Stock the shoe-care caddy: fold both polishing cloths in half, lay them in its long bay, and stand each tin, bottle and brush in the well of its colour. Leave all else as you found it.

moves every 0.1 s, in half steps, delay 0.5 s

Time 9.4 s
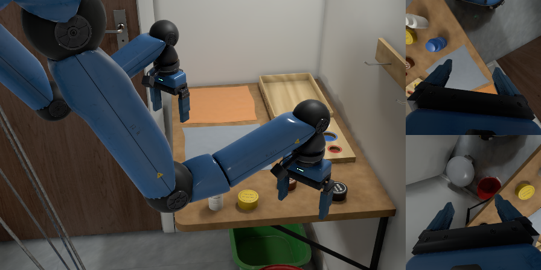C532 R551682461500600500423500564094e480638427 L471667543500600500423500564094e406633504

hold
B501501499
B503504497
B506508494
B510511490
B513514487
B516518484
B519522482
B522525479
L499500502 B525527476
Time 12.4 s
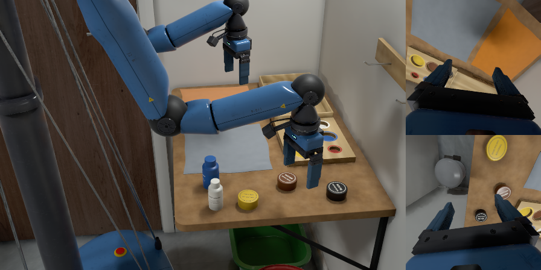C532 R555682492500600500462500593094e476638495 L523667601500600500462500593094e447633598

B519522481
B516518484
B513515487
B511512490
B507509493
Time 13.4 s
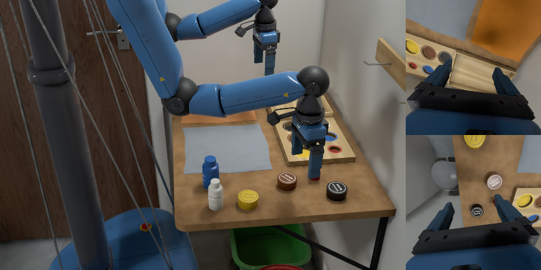C532 R559682501500600500476500597094e481638515 L544667614500600500476500597094e468633621

hold
hold
R491502508500492500500 L492506497500492500500
R480506517500484500493 L484512491500484500493
R468508526500476500500 L476516485500476500500
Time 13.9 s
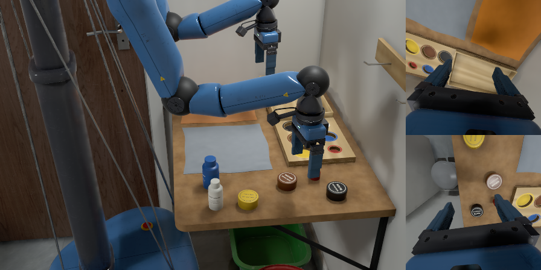C532 R558682500500600500477500597094e481638515 L544667613500600500477500597094e468633622

R460510533500468500488 L472522481500468500488
R458512536500466500500 L469526482500466500500
R457512538500466500496 L467526480500466500484
R457512538500466500500 L467526480500466500500
R458514536500466500495 L470526480500466500495
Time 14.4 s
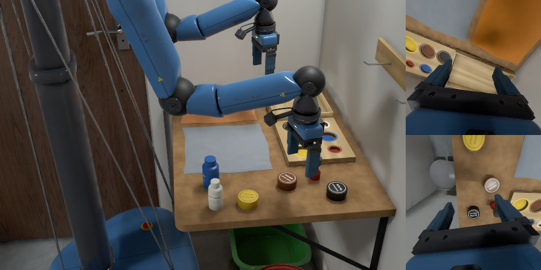C532 R555684504500600500466500594089e477639517 L541670612500600500466500594094e465634621

R458514536502466501500 L470524480500466500500
R457512538502466501495 L468526479500466500495
R457512538500466500500 L468526479498466499500
R458512536500466500496 L469526482498466499496
R458512536500466500500 L469526482500466500500
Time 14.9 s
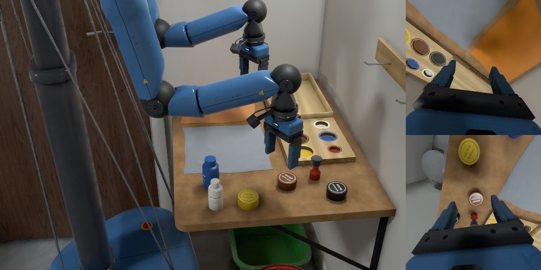C532 R543687514500600499437501578073e464642520 L532677606500600500437500578073e456638620

R458512536500466500495 L470526480500466500495
R458514536502466501500 L468526479500466500500
R457514538502466501495 L468524479500466500495
R457512538500466500500 L467524480500466500500
R458512536501466498495 L469526482500466500495
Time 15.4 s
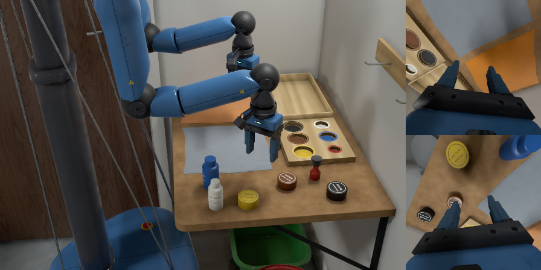C532 R531691524500600499415500553064e452643521 L524684601500600500415500552064e447640620

R458516536503466500500 L472530481500466500500
R458522536502466501497 L472536481500468500497
R462540534500470500500 L472552481498470499500
R470556527500474500500 L476564485497474500500
R481554516500484500500 L484560491499484502500
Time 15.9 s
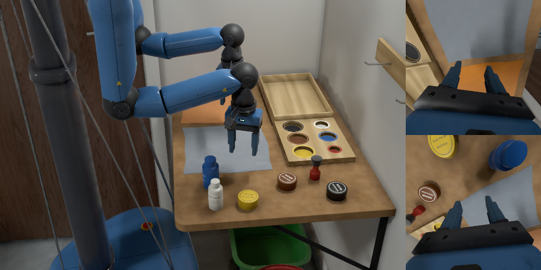C532 R519694535500600500402500522049e441643519 L515692595500600501402500522049e440642621

R494542505 L495544496500494500500
R499524502 L500522500
L500506500
hold
hold
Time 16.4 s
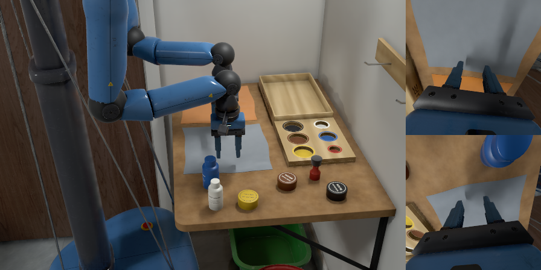C532 R510706542500600499400500496046e435642516 L508706591500600500400500497046e435643622

hold
hold
R502506497 L500504500
R504516495502498501500 L500514497500498500500
R504520495502496501500 L500520497
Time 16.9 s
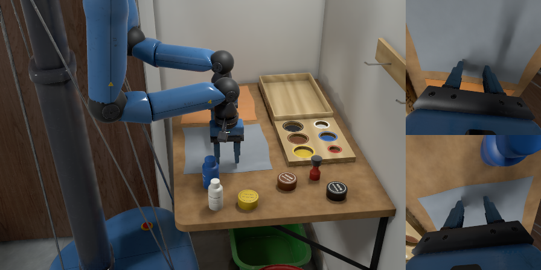C532 R510709543500600500400500496046e435642516 L508709591500600500400500496046e435643622

R501518496500498500500 L498520499
R500512500500500500460 L500514500500500500460
R500508500500500500490 L498510499500500500490
R500508500500500500490 L500508500500500500490
R500508500500500500490 L500506500500500500490
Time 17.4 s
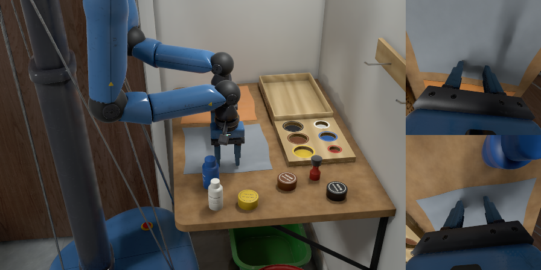C532 R511712542499600500400499495046e436642516 L508712590500600500400500495046e435643622

R503508500500500500490 L500506500500498500490
R500508500502500501490 L499506502499500502490
R496508499502500501490 L499506502500500500490
R496508499500500500490 L497506500500500500490
R498506499500500500490 L497506500500500500490
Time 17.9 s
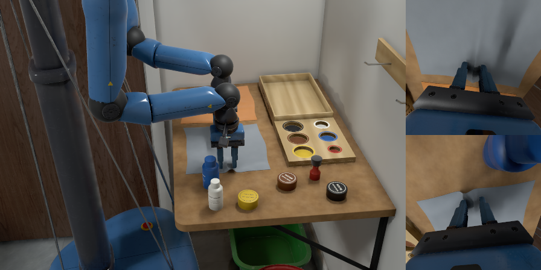C532 R511712542500600500400500495028e436642516 L508712590501600500400501495035e436643622

R498506499500500500490 L499506502500500500490
R500508500500500500490 L500506500500500500494
R500508500500500500492 L500506500500500500494
R500508500500500500493
R500506500
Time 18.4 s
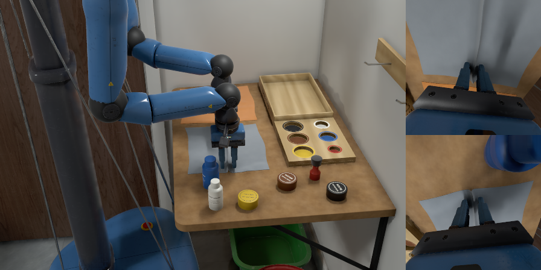C532 R511712542500600500400500494022e436642516 L508712590500600500400500495013e435643622

L500508500
hold
R500508500 L500506500
hold
hold
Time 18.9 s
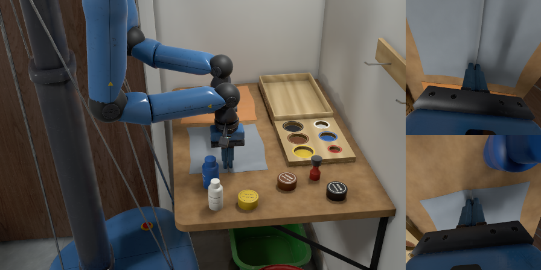C532 R510712542500600500400500494005e436642516 L508712590501600500400501495003e435643622

R500506500
hold
hold
R500508500
hold
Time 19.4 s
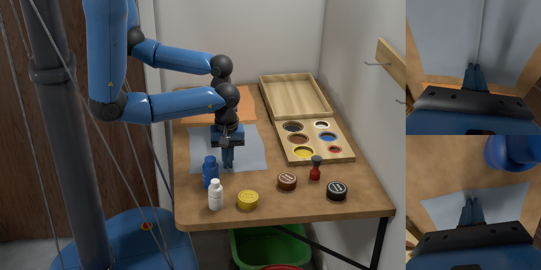C532 R510712542500600500400500494005e436642516 L508712590501600500400501495003e435643622

hold
L500508500
R500506500
L500506500
hold
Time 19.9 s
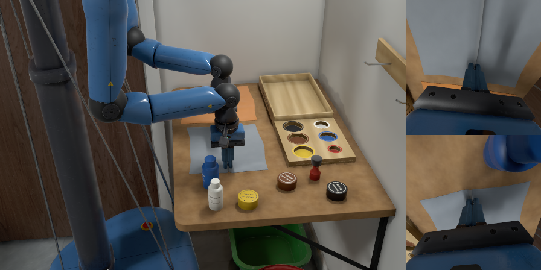C532 R510712542500600500400500494005e436642516 L508712590501600500400501495003e435643622

R500508500
hold
hold
L500508500
R500506500
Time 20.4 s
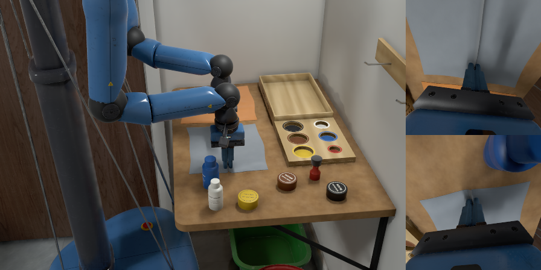C532 R510712542500600500400500494005e436642516 L508712590501600500400501495003e435643622

hold
R500508500 L500506500
hold
hold
hold
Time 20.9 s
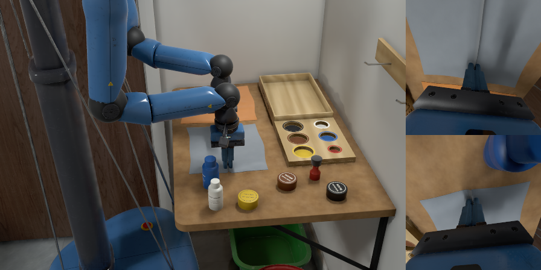C532 R510712542500600500400500494004e436642516 L508712590501600500400501495003e435643622

R500506500
hold
R500508500 L500508500
hold
L500506500
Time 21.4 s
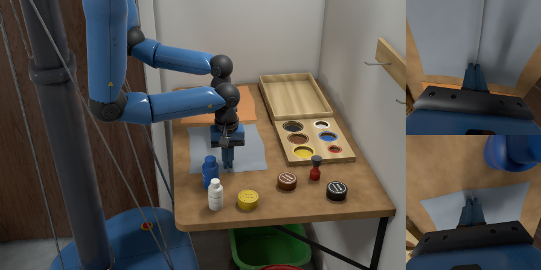C532 R510712542500600500400500494005e436642516 L508712590501600500400501495003e435643622

hold
R500506500
hold
R500508500 L500508500
hold
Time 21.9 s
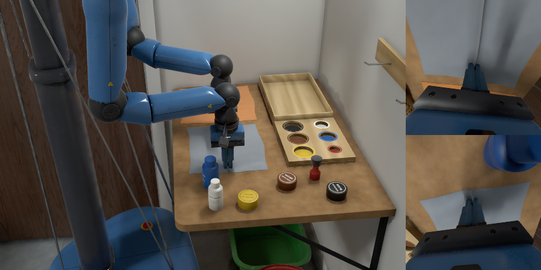C532 R510712542500600500400500494005e436642516 L508712590501600500400501495003e435643622

L500506500
hold
hold
R503482500501500498500 L502482501500500497500
R507456500502500494500 L506454502499500494500
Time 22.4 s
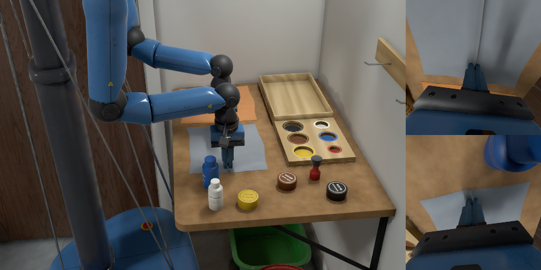C532 R510712542500600500400500494005e436642516 L508712590501600500400501495003e435643622

R509430502501502488495 L510430500500500490500
R508416503500502487500 L509418502501500488500
R509410504501500486500 L509412504502500487500
R514412508501500486500 L514412508501500486500
R524418525502500484500 L524418525500498483500
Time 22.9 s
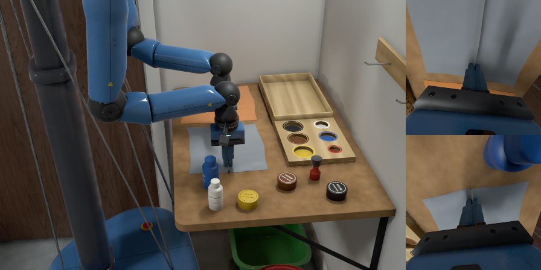C532 R511708542502600501400502494003e434642516 L509707590503600500400503495003e434643622

R537426545502498481500 L534428545502498481500
R547444565500498480500 L543444567502498481500
R555458583501498478500 L551458583503498480500
R558466593501498478500 L555468591501498478500
R558472593503498480500 L556472592501498478500
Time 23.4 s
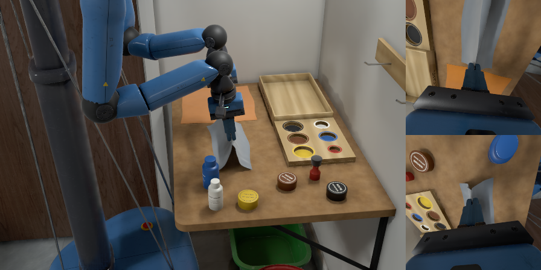C532 R515684545517599502402517495002e433641514 L513684593517599500402517494003e431643624

R559478591503498482500 L556476592503498482500
R559482591502498484500 L559482591504500485500
R559488591501500488500 L562490591502500487500
R560492590502500491500 L562494591500500490500
R562494591503500492500 L562496591500500493500
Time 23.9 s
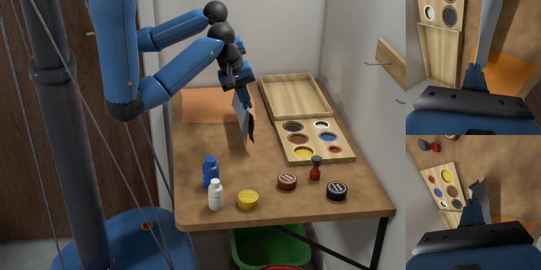C532 R530672567536593502407536494002e449643520 L526672615536593502407536493003e431643625

R562498591502500494500 L563496592502498494500
R565498586500498493500 L566498589502498494500
R570500580 L570500580502500494500
R579504561501500496500 L579504561501500496500
R585506541 L585506543501500496500
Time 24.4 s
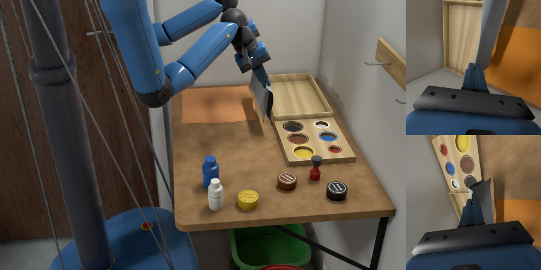C532 R547669593545589504411546494002e466641537 L543669640545589502411545493003e441642628

R590510523 L590510523
R593512509 L593512509
R593514502 L594512505
R589516501 L589512501
R572522501501500498500 L572520501
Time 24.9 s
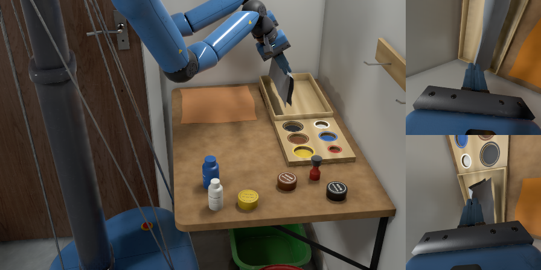C532 R567670612549587503413549494002e483631554 L563670660549587503413549493003e460636636

R550528500 L547528500
R517534498 L517534498
R489538494 L489536494
R468540493 L468536493
R456536495 L458534493
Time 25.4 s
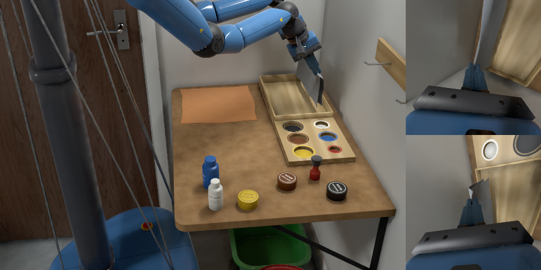C532 R591674615549587504413549494002e500617562 L587674663549587504413549493003e481623641

R454534495 L454536495
R454536495500500503500 L455536497500500503500
R454542495499500504500 L455540497499500504500
R456544495499500504500 L455544497499500504500
R457544498501500506500 L455546497499500504500
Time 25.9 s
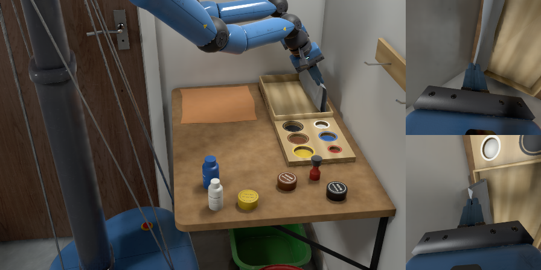C532 R588684614550587504413550494002e498619561 L584684662549587504413550493003e478625640

R454546498501500506500 L455546497501500506500
R455546497499500504500 L455546497501500506500
R456544495498500506500 L455544497498500506500
R461538496501500506500 L460538497498500506500
R467534498501500506500 L468532499
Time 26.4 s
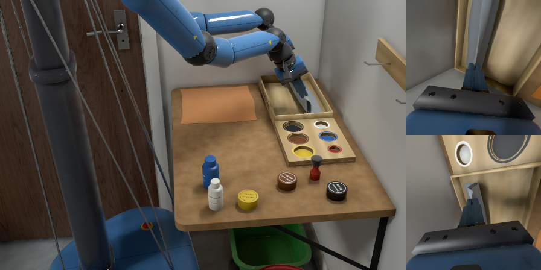C532 R575696613546589504412546494002e491625558 L572696661546589503412547493003e468632638

R483518500 L481518498500500503500
R496504499
hold
R500500500
R500500500500500500510 L500500500500500500506
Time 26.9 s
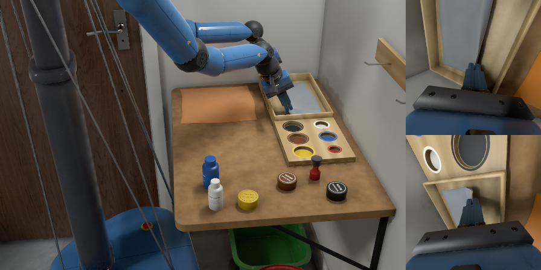C532 R564707612542591504409542494002e486629556 L561707661542591503410542493003e461635637

R497498500500500500507
R497496500500500500513 L498498499500500500513
L498496499
R498498499498500499518 L497496500500500500518
R498496499 L497496500
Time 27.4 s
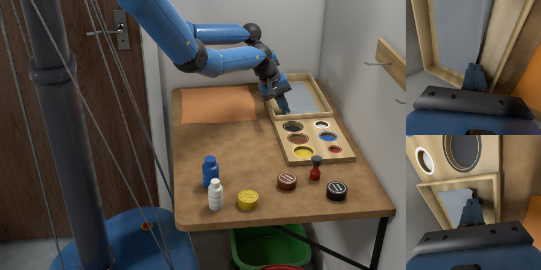C532 R564708612541591504409542494002e486629557 L560708660541591503409541493003e461635637

R496492499500500500505 L497492500500500500514
R491476498 L493476500
R486458499 L486460499
R478450499 L478450499
R468452499499500504507 L467452498500500503507
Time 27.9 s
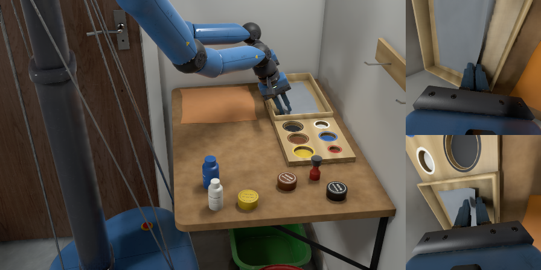C532 R563707612542591503409542494020e485629556 L559707660541591503409541493021e460636637

R444466501499500512500 L447466501500500510500
R422484504500500517504 L426484502500502517504
R406498505499502522500 L409498502499502522500
R398506504498502523505 L400506503499502524505
R392508504496502525500 L398510504498502526500
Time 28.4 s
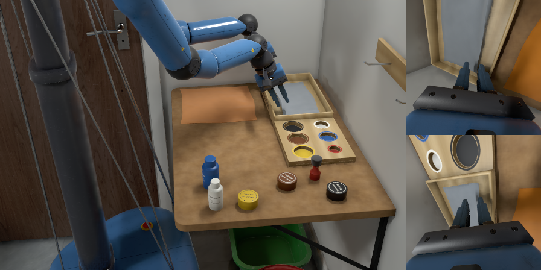C532 R558697612540591503409541494028e480633552 L554697660541591503409541493029e454638635

R392508504498502526506 L397510501498502526505
R394510506498502526500 L396510502498502526500
R398516504498502526500 L400514503499502524503
R410536503499500522500 L415536504499502522500
R430554503498500516500 L433556503500502517500
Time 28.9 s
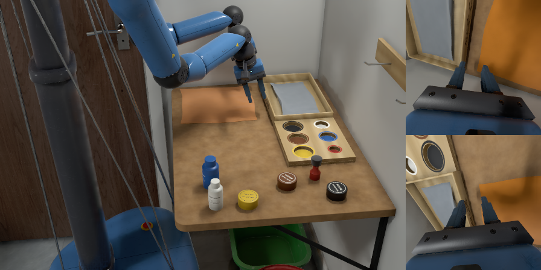C532 R532695613522597502403522495037e471637548 L530696661522597501403522494038e442642632

R460556503499502512500 L462556501502500511500
R486544502501502506503 L486544499
R498524499 L498524499499500502500
hold
hold
